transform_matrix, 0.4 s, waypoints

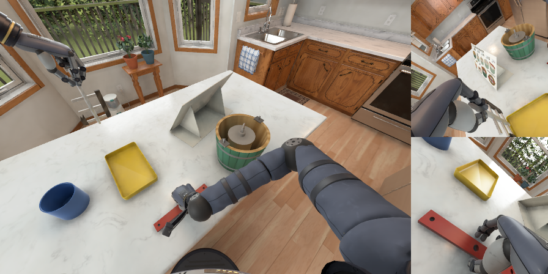R 342 83 20, 0 0 -100, 79 62 0, 41, tips 15 18 124, 24 74 125, 6 75 125, -10 40 66, -22 39 60. L 595 392 428, 0 0 -100, -60 80 0, 1, tips 16 -37 124, 24 -51 126, 7 -56 125, -10 -43 56, -22 -42 51. Base. Head -2 48. Camera 129 -2 665, 67 -2 -74, -4 -100 0
right matrix: -0.617 0.787 -0.001 0.342 0.787 0.617 -0.001 0.083 0.000 -0.001 -1.000 0.020; gripper: 0.041; thumb: 0.015 0.018 0.124; index: 0.024 0.074 0.125; middle: 0.006 0.075 0.125; ring: -0.010 0.040 0.066; little: -0.022 0.039 0.060
left matrix: -0.796 -0.605 0.000 0.595 -0.605 0.796 -0.001 0.392 0.001 -0.001 -1.000 0.428; gripper: 0.001; thumb: 0.016 -0.037 0.124; index: 0.024 -0.051 0.126; middle: 0.007 -0.056 0.125; ring: -0.010 -0.043 0.056; little: -0.022 -0.042 0.051
base: 0.000 0.000 0.000
head: -0.037 0.837

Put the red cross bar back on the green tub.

right matrix: -0.617 0.787 -0.001 0.342 0.787 0.617 0.000 0.083 0.001 -0.001 -1.000 0.016; gripper: 0.028; thumb: 0.015 0.025 0.125; index: 0.024 0.066 0.125; middle: 0.006 0.067 0.125; little: -0.021 0.039 0.059
left matrix: -0.796 -0.605 0.000 0.595 -0.605 0.796 -0.001 0.391 0.001 0.000 -1.000 0.428; gripper: 0.000; thumb: 0.016 -0.052 0.118; index: 0.023 -0.047 0.125; middle: 0.006 -0.044 0.119; ring: -0.011 -0.042 0.056; little: -0.022 -0.042 0.050
